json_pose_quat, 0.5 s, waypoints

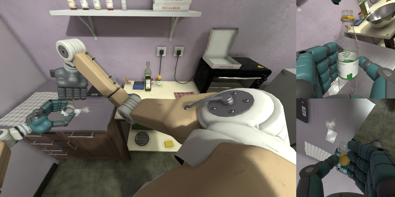R 679 -67 269, 35 28 -90, -90 35 -24, 20, tips 0 -30 180, 43 15 183, 14 15 183, -14 15 183, -43 15 183. L 751 9 141, 34 -90 -26, -84 -16 -53, 51, tips 0 45 179, 43 -32 183, 14 -32 183, -14 -32 183, -43 -32 183. Camera 84 -57 641, 53 -51 -68, -69 -72 1
{"right": {"position": [0.679, -0.067, 0.269], "rotation": [0.227, -0.569, 0.790, 0.012], "gripper": 0.020, "thumb": [0.000, -0.030, 0.180], "index": [0.043, 0.015, 0.183], "middle": [0.014, 0.015, 0.183], "ring": [-0.014, 0.015, 0.183], "little": [-0.043, 0.015, 0.183]}, "left": {"position": [0.751, 0.009, 0.141], "rotation": [0.189, 0.499, -0.618, 0.578], "gripper": 0.051, "thumb": [0.000, 0.045, 0.179], "index": [0.043, -0.032, 0.183], "middle": [0.014, -0.032, 0.183], "ring": [-0.014, -0.032, 0.183], "little": [-0.043, -0.032, 0.183]}}

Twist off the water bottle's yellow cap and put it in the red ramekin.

{"right": {"position": [0.641, -0.151, 0.259], "rotation": [0.246, -0.484, 0.836, 0.077], "gripper": 0.005, "thumb": [0.000, -0.007, 0.172], "index": [0.043, 0.005, 0.180], "middle": [0.014, 0.002, 0.178], "ring": [-0.014, 0.003, 0.178], "little": [-0.043, 0.005, 0.180]}, "left": {"gripper": 0.036, "thumb": [0.000, 0.021, 0.174], "index": [0.043, -0.022, 0.180], "middle": [0.014, -0.021, 0.180], "ring": [-0.014, -0.021, 0.180], "little": [-0.043, -0.021, 0.180]}}
